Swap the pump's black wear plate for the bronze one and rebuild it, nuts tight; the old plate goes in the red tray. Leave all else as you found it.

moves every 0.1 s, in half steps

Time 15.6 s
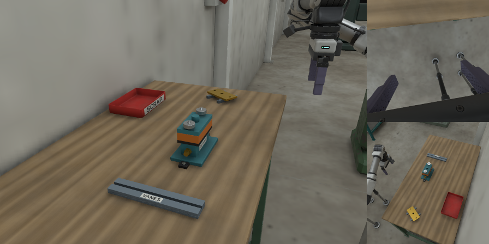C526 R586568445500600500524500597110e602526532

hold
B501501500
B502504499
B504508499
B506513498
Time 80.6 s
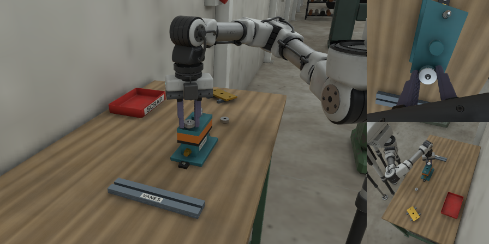C526 R500585420500600500597500523028e565539483

R500500500500380500500e502500501
R500500500500380500500e502500501
R500500500500380500500e503490499
R500500500500380500500e502498501
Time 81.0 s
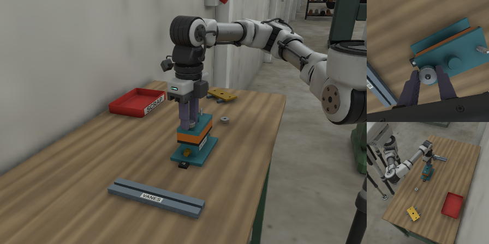C526 R500585420500600500548500588028e565540483

R500500500500380500500
R500500500500380500500
R500500500500388500500
R500500500500426500500
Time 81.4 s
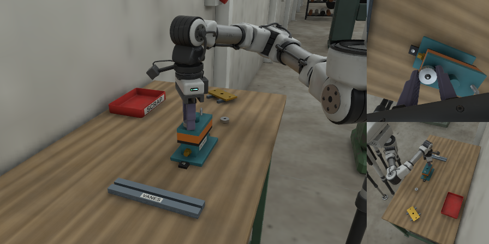C526 R500585420500600500468500595028e563544483

hold
hold
R500500500500500500500
hold
R500500500500500500511
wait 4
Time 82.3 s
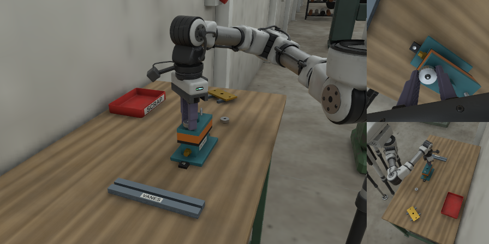C526 R500585420500600500456500590028e563546483

hold
hold
hold
R500500500500524500500
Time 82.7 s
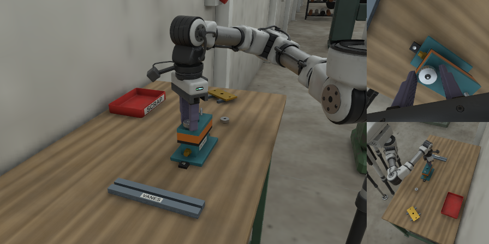C526 R500585420500600500457500590039e563546483

R500500500500570500500
R500500500500604500500e514460498
R500500500500618500500
R500500500500620500500
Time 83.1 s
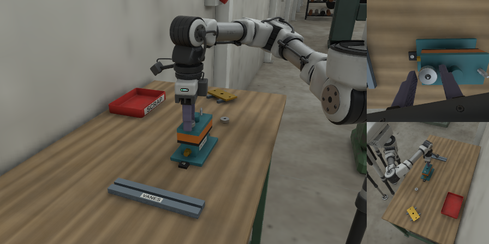C526 R500585420500600500526500597039e565539483

R500500500498620499500
R500500500498620499500
R500500500500620500500
R500498500500618500500
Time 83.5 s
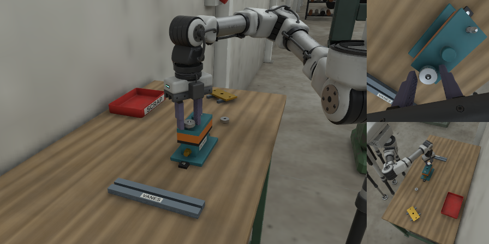C526 R500585420500600500589500546039e567530481

R500500500500618500500e510464491
R500500500500620500500e506482496
R500500500500620500500e502498501
R500500500500620500500e501504503
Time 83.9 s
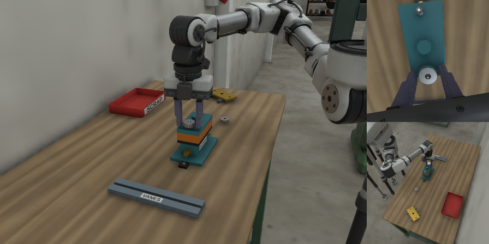C526 R500585420500600500594500465039e568526480

R500500500500620500500e502502501
R500500500500620500500e500502500
R500500500500620500500e500502500
R500500500500620500500e499502502
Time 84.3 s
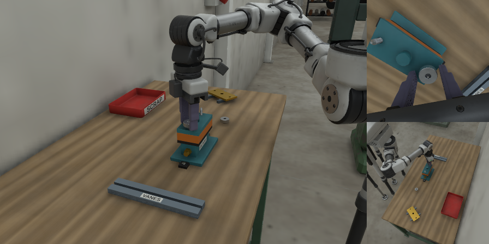C526 R500585420500600500536500407039e569526480

R500500500500620500500e503490497
R500500500500618500500e502500501
R500500500500618500500e502492496
R500500500500620500500e497506501
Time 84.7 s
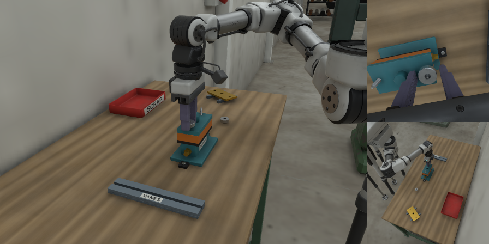C526 R500585421500600500456500410039e569526480

R500500500500620500500e501496498
R500500500500620500500e497510503
R500500500501620498500e502494501
R500500500500620500500e497504501
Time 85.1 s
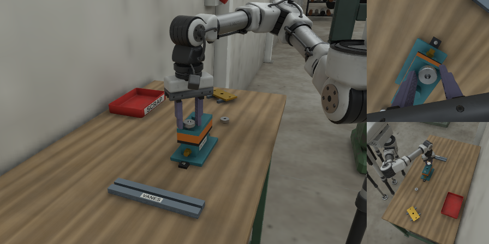C526 R500585420500600500404500473039e569526480

R500500500500620500500e503490497
R500500500500594500500
R500500500500550500500
hold
